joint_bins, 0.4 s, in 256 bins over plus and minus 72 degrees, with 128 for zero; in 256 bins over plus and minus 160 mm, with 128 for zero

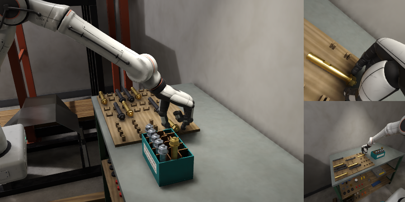R joints 17 28 98 19 22 -39, 730 -146 35, 1 0 -100, 100 -6 1, 21, tips 21 36 176, 22 97 178, 9 61 105, -14 57 94, -30 56 85. Torso joints 497. Base. Camera 284 -982 553, 35 85 -40, 92 -39 -3

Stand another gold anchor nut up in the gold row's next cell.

128 128 128 128 128 128 28 128 131 128 128 125 128 128 128 128 128 128 128 128 128 128 128 128 128 128
